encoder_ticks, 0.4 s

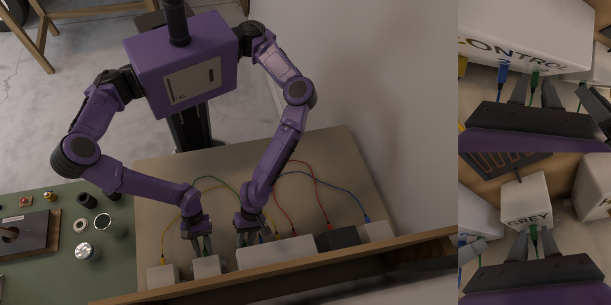R joints 114 31 35 109 -127 -57 -38, 596 -202 55, 70 -10 -71, -27 -96 -13, 30. L joints 94 8 62 72 71 38 54, 635 -67 53, 46 -37 -81, -27 -93 27, 30. Torso joints 795. Base. Camera 750 -181 1043, -40 20 -89, 45 89 0
3350,2403,2445,3286,599,1404,1618,30,3117,2137,2748,2862,2857,2483,2663,30,795,0,0,2048

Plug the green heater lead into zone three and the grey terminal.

3465,2418,2453,3439,694,1312,1656,30,3234,2240,2740,3090,2783,2530,2782,30,795,0,0,2048
